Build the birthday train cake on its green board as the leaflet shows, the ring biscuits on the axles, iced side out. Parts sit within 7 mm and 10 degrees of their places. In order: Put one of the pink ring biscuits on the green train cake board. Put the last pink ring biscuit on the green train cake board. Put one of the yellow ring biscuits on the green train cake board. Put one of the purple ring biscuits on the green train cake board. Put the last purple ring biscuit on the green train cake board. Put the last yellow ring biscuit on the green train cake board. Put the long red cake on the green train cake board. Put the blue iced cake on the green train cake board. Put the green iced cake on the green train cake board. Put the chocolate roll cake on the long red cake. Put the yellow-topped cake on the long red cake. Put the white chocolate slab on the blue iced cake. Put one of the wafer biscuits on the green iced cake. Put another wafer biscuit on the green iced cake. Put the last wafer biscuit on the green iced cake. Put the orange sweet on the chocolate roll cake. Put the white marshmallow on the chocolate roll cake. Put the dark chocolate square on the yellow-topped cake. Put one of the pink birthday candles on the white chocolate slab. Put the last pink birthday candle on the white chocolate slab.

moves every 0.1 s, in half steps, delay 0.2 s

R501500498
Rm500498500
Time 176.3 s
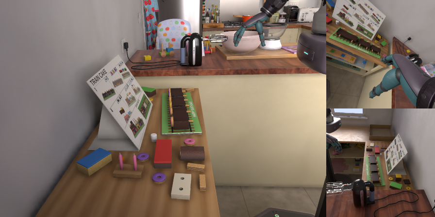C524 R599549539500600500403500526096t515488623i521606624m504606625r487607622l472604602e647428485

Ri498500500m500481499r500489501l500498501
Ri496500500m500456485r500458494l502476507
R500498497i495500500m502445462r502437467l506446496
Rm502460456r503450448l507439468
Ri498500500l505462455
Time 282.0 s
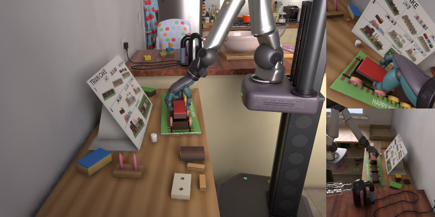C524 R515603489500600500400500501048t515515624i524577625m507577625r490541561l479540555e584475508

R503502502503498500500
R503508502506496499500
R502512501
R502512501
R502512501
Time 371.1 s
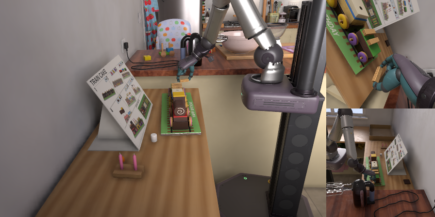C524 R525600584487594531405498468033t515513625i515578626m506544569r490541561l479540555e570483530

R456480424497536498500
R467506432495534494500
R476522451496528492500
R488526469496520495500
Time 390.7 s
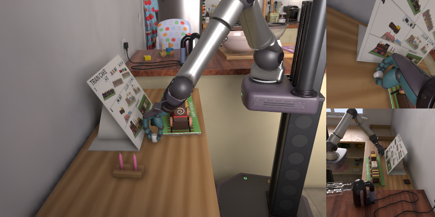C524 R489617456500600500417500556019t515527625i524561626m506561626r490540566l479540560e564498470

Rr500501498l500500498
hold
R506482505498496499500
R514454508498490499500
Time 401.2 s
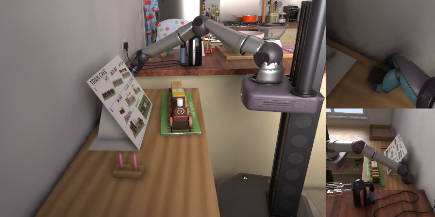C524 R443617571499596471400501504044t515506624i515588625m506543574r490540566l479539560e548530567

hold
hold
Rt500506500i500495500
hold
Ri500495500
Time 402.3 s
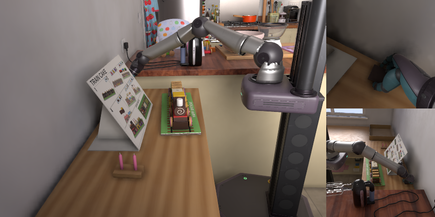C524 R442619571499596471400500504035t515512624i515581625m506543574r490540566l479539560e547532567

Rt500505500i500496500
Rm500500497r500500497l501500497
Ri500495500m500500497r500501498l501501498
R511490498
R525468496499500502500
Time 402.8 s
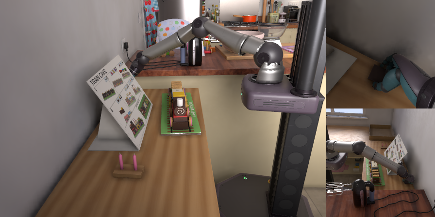C524 R443619571499596471400500504035t515513624i515581626m506544571r490540563l479539556e547532567

R544444490
R565426485m500500499r500500499
R582424478
R593428473498498499500
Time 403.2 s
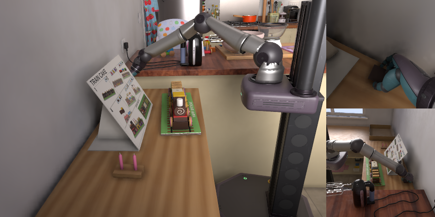C524 R447614570498596470400500505034t515513624i515580626m506544569r490541562l479540555e551527568

R601430469
R607434464
R610434456
R608438445
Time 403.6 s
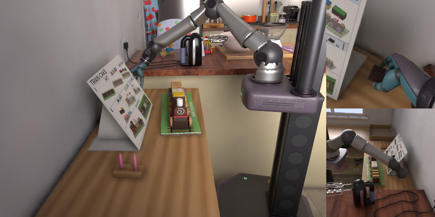C524 R460604566499595470400500504034t515513624i515580626m506544568r490541561l479540555e563511569

R602442433500498497500
R596448418
R586454404
R580460395498498499500
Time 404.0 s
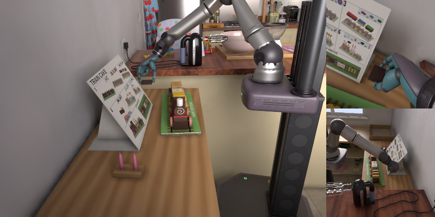C524 R479592556499595470400500504034t515513624i515580626m506544568r490541561l479540555e578496565

R574464390
R569468387
R567472386500498500500
R567474383
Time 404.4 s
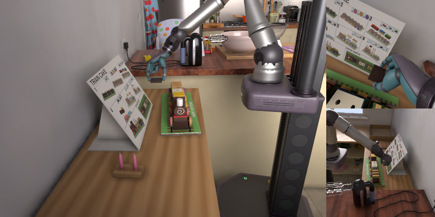C524 R492585539500595470400500503034t515513624i515580626m506544568r490541561l479540555e589485555

R567478383500498500500
R568484381500498500500
R568496389500496500500
R567512400
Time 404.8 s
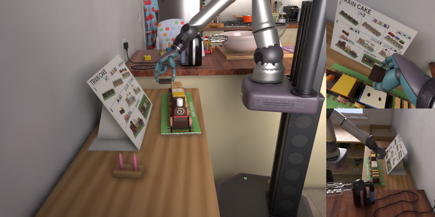C524 R502581519499595470400500502034t515513624i515580626m506544568r490541561l479540555e597477543

R559522422
R545528444
R530522465500500500500
R517514483
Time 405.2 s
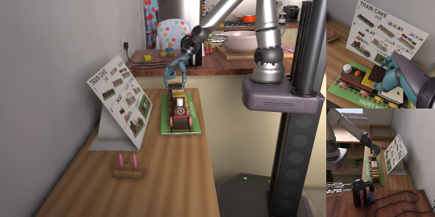C524 R511583504500595470400500501034t515513624i515580626m506544568r490541561l479540555e602474534

hold
hold
hold
hold
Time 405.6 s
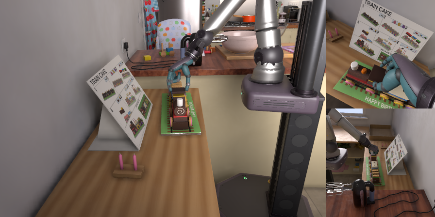C524 R515586500500595470400500501034t515513624i515580626m506544568r490541561l479540555e601474534

hold
hold
hold
Rt499504500
R500500503
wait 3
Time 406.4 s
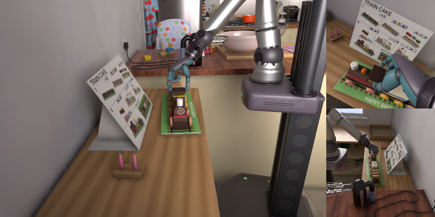C524 R515586500500595470400500501034t514512625i515580626m506544568r490541561l479540555e601474534

R501504498
R501510498
R501514498
R503514500
hold
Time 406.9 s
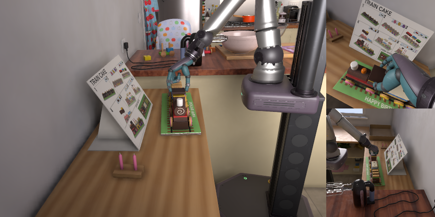C524 R515587500500595470400500501034t514512625i515580626m506544568r490541561l479540555e600474535

R503504500
R502502501
hold
hold
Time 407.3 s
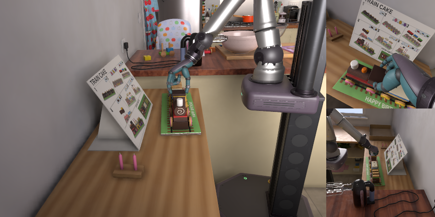C524 R515588500500595470400500501034t514513625i515580626m506544568r490541561l479540555e599475536

hold
Rt500503500i500497500
Rt500501500i500499500
Rt500498500i500502500
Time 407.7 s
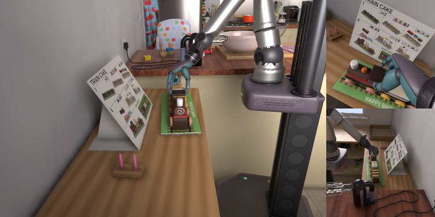C524 R515589500500595470400500501034t514513625i515580626m506544568r490541561l479540555e598475537

R502496501t500496500i500504500
R502482501t500494500i500506500m500500501r500500501l500500501
R502468501t500496500m500500503r500500502l500500502
R503468500t501498500m500500504l500499503
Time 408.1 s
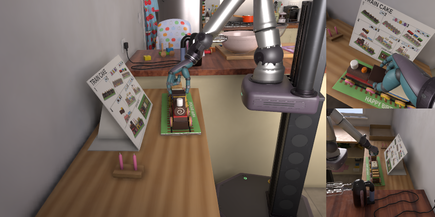C524 R515589500500595470400500501037t514511625i515582626m506544568r490541561l479540555e598475537

Rm500500504r500500502
Rm500500503r500500502
Rr500500502l500500501
Rm500500501l500500501
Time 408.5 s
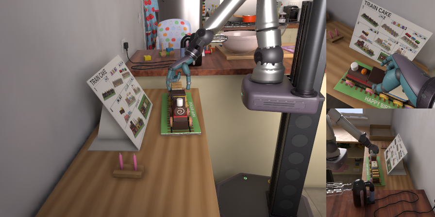C524 R515584500500596470400500501043t515507625i515587626m506543572r490541563l479540558e603473533

Rr500500501
Ri500501500m500500501
Rt500496500i502506500m500501511
Rt500489500i505513500m499513534
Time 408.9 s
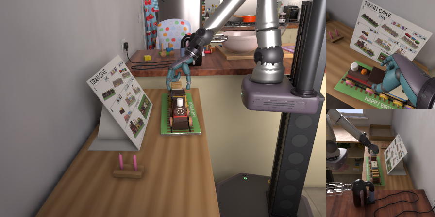C524 R515584500500595470400500501043t515507625i515587626m506543574r490541565l479539559e603473532

Rt500484499i506515499m499544547
Rt500486498i506509499m501557537
Ri504506498m501548515
Ri503504499m501525502
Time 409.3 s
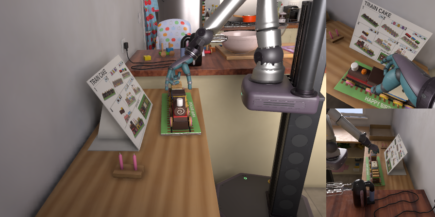C524 R515584500500595470400500501067t515496625i519599626m505557610r490541566l479539559e603473533

hold
Rt500499500
R494494491502496501500t500515502i500485502m500490500
R481478464500486503500t500517501i500484501m500488499
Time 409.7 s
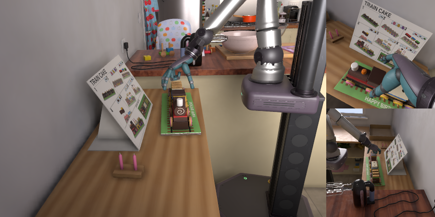C524 R515584500500595470400500501096t515488623i524606624m506606626r490541566l479539559e603473533

R466466438501476506500i500487500m500489499
R458464418501470506500t500510500i500490500m500488500
R454472410501466506500t500514500i500488500m500488500
R456482407501466506500t500514500i500488500m500488500
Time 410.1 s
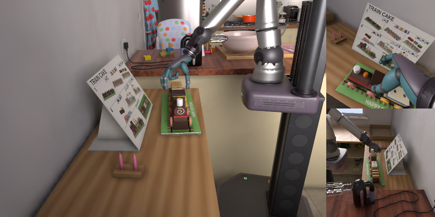C524 R512582495500596471400499495074t515504624i524590625m506595625r490541566l479539559e601473531

R457490405503466507500t500511500i500489500m500488500
R457498402503466507500t500509500i500489500m500488500
R456504400503466507500t500503500i500495500m500489500
R456512397505466506500t500502500i500496500m500495500
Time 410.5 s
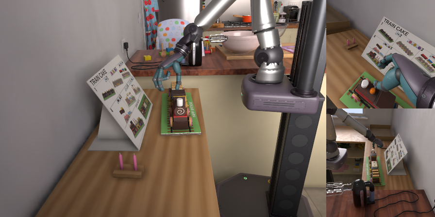C524 R504578480503596472403496475045t515518624i524576625m506580625r490541566l479539559e592475531

R455518394505466506500m501500500
R456524387507466507500t501510498i499493499m500497499r500500499l500500499
R455530384508466506500t500503500i500498500m500498500r499500500l501500500
R456534380510466507500t501510498i499495499m500494499r500500499l500500499
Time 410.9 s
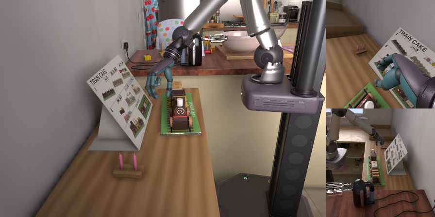C524 R496580464505597476410494457033t515522625i524570626m506570625r490541566l479539559e577479528

R457538378511466508500t499497501i500503501m500500501r500500501l500500501
R458538376513466509500i500503500
R459538375513468509500
R461538373515470510500t500498500m500501500
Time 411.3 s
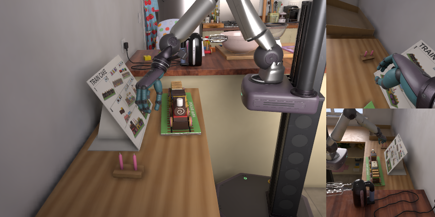C524 R488585444507598482421494439021t516530623i523565625m506566625r490540565l478539559e561486518

R465540377515472510500
R470542385515474510500
R475540401513476509500
R482532426511482508500
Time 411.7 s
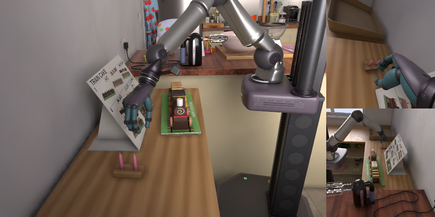C524 R481592424504600492433497426028t515525624i523569625m506569625r490540566l478539560e550496502

R489522450508488506500
R496512475
hold
R501500498
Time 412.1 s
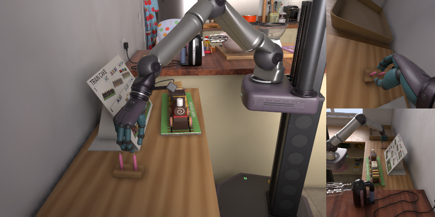C524 R477598410501600499442500418029t515525624i523569625m506569625r490540566l478539560e545505490

hold
hold
R502498501500498500500
hold
hold
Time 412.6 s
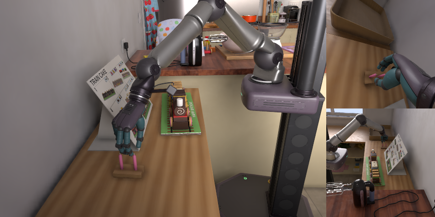C524 R476599408500600500443500418029t515525624i523569625m506569625r490540566l478539560e545507489

hold
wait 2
R503508502t500505500i500496500m500495500
R503520502499502502500
R503530502i500496500m500495500
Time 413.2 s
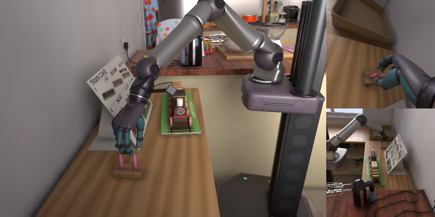C524 R476599408500600500444500417028t515525624i523569625m506569625r490540566l478539560e544507489

R502534501t500504500i500496500m500495500
R502534501i500496500m500495500
R502532501t500504500i500495500m500495500
R503522502t500504500i500495500m500495500
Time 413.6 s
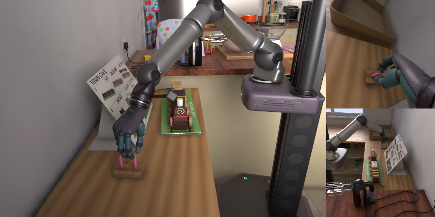C524 R476603408500600500443500418018t515530624i523564625m506563625r490540566l478539560e543508488

Rt500504500i500495500m500495500
Rt500504500i500495500m500494500
Rt500504500i500495500m500494500
R502498501t500499500i500495500
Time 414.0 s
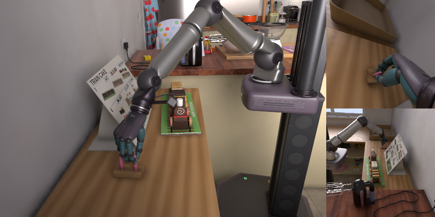C524 R476608408500600500443500418006t515536624i524557625m506555626r490540566l478539560e542511488

Rt500503499i500499499m500499499l501500499
Rr500500498l501500498
Rt500507499i499499499m500498499r500500497
Rl500500498
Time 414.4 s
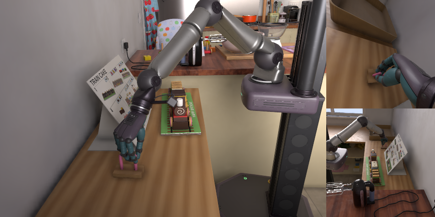C524 R476608408500600500443500418003t515535625i524554625m506552626r490540566l479539559e542511488

hold
hold
R502476501
R504454508501500498500
R508440537500510497500
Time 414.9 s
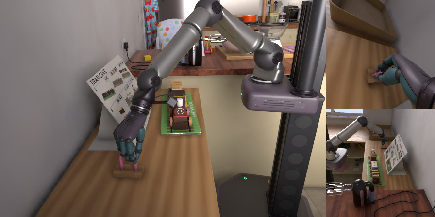C524 R476608408500600500443500418002t515537625i524556626m506552626r490540563l479539557e542511488

R514442574500520497500
R517450606500528497500
R519458624501530498500
R520462633501530498500
